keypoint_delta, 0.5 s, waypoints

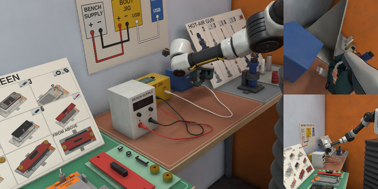R 204 478 1148, 11 99 6, 75 -13 65, 0, tips 18 38 107, 22 52 109, 7 45 63, -10 43 56, -22 42 51. Base. Camera 514, -4 40 92, 100 9 0

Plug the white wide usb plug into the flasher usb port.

R505500492511499489513498487t501508495i498492495m500499501r500500500l500500500 B500500500
